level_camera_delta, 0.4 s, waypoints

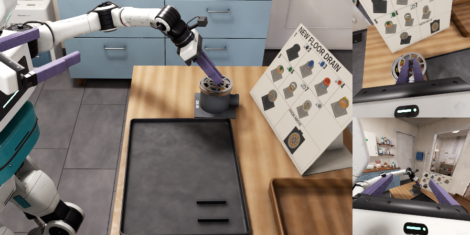R -269 495 860, 62 7 78, 77 7 -63, 128. L 140 798 1186, 62 78 -6, -9 0 -100, 13. Camera 939, 0 63 78, 100 -1 0

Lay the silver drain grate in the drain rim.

R500500501500500500500 L500502506500500500487
